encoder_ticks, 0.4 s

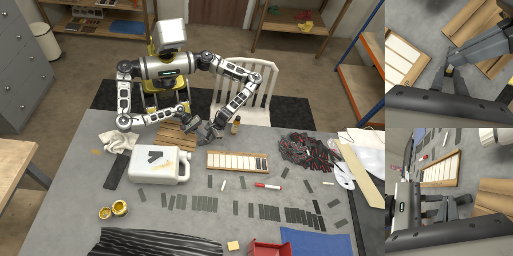R joints 71 14 -94 114 21 -66 121, 412 124 763, 59 54 -60, 7 -78 -62, 1. L joints 77 56 -87 111 -89 68 -32, 412 162 731, 3 -34 -94, -100 -9 0, 23. Torso joints 241. Base. Camera 1090 -158 1848, -56 18 -81, 25 97 4
2852,2203,977,3349,2283,1298,3428,1,2923,2685,1057,3316,1033,2823,1689,23,241,0,0,2048

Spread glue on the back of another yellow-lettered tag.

2867,2277,964,3396,2292,1322,3425,0,2922,2684,1057,3314,1034,2823,1688,0,240,0,0,2048
